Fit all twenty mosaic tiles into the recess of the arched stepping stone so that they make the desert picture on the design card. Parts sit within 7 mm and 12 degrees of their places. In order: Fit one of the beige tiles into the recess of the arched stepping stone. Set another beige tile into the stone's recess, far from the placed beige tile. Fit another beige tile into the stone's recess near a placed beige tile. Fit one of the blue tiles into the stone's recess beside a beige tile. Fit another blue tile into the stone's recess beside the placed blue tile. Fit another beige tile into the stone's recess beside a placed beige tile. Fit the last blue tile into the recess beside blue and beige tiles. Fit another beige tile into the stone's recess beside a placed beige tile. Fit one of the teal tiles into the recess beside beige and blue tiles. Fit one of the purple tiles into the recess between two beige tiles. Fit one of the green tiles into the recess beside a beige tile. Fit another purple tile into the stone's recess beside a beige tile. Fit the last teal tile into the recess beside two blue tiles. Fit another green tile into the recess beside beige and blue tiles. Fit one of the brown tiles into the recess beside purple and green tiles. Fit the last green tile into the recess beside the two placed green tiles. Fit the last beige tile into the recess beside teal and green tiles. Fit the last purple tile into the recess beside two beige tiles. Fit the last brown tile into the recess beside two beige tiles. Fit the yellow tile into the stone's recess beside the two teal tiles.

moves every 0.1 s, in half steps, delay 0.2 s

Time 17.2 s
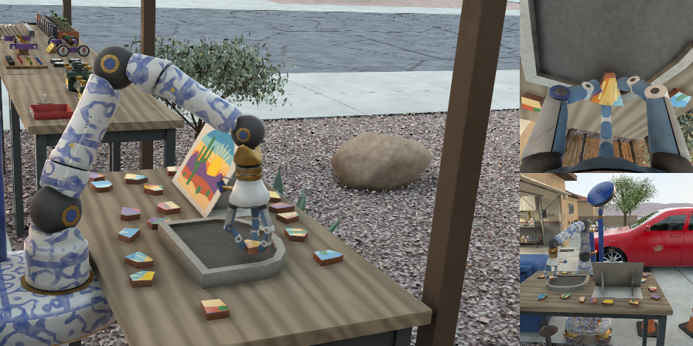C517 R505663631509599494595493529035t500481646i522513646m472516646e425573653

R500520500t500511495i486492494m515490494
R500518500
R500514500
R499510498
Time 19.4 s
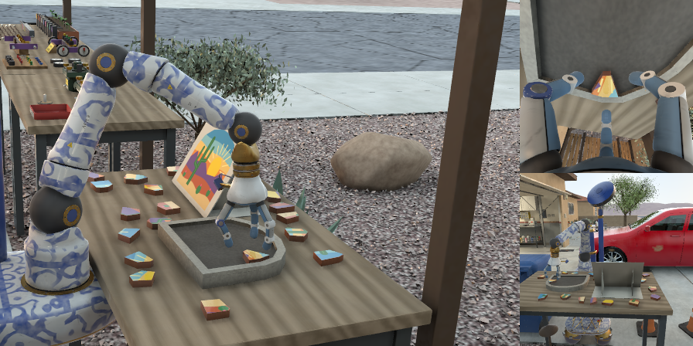C517 R501661637509599494595493530085t500452646i542524646m453527647e420571651

R450500582501496502500m503498500e455488496
R445500589501494502500m504498500e458488491
R444500592501494504500
R443500594501494504500
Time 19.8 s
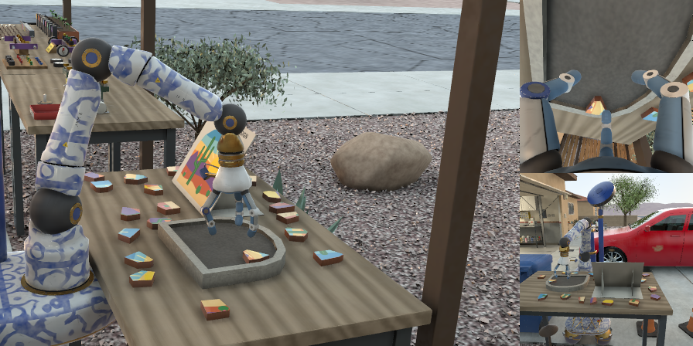C517 R491661654508599494594494533084t500450646i542525646m455526647e411568650

R443500596
R441498597502496501500
R441500597503494503500
R441500597503494503500
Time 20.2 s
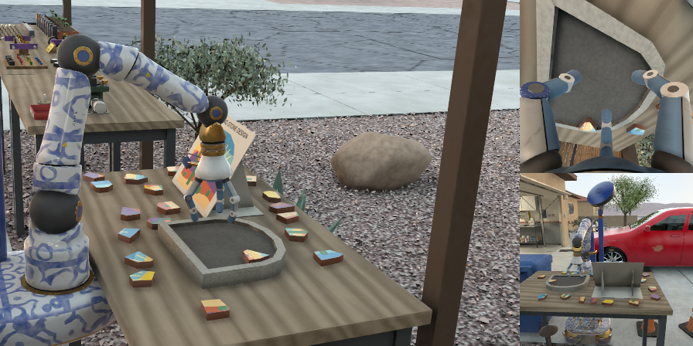C517 R479661674507600495593495536083t500450646i542525646m457525647e405567648

R441500597503494503500
R441498597503494503500e480508532
R443500596501494502500
R443500596501494502500
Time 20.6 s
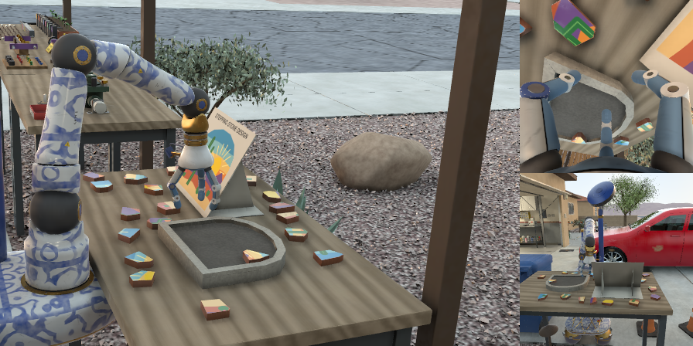C517 R466661694505600496591497541083t500450646i542525646m457525647e401568653

R443500596503496503500
R443500596503496503500
R441500597502494501500
R441500597502494501500e476524550
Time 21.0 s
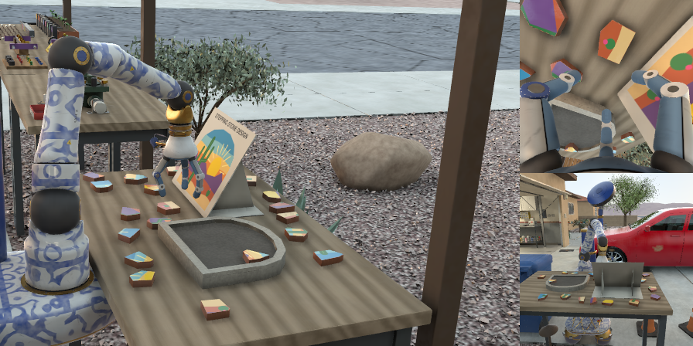C517 R453661715504600497590498544083t500450646i542525646m457525647e397571662

R443500596503494503500e477528554
R444500598
R443500596502496501500
R443500596502494501500
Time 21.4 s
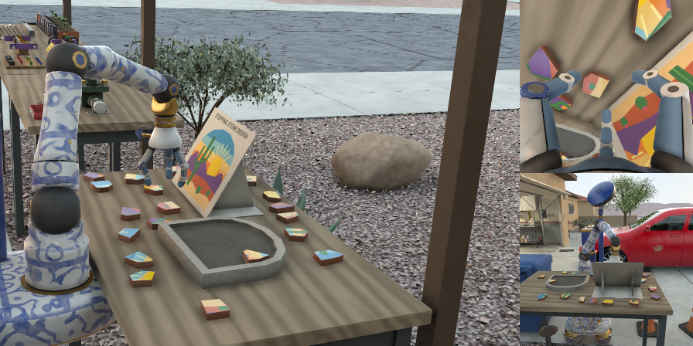C517 R441661735503600497588499547083t500450646i542525646m457525647e392577673

R445500594503494503500
R447500589503496503500
R450500584502496501500
R455500579502496501500e494548547
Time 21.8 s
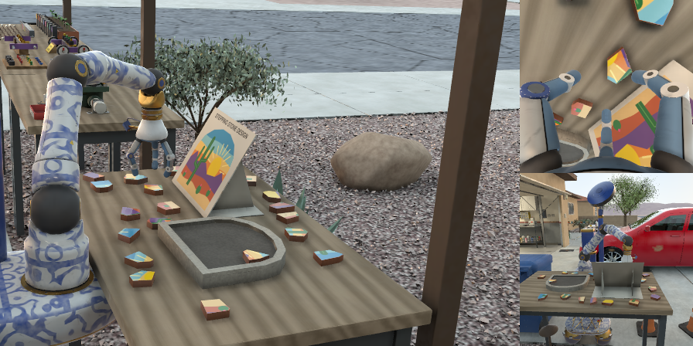C517 R428661755501600498586500550083t500450646i542525646m457525647e390586685

R459500571502496501500e497548544
R463502564502496501500e502546539
R466504557502496501500
R473512545
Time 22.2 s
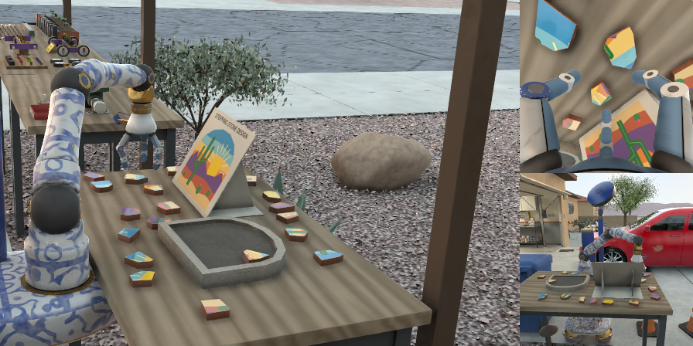C517 R419661770501600499585500553083t500450646i542525646m457525647e390596695

R484518531502498501500
R492516517
R496508507
hold
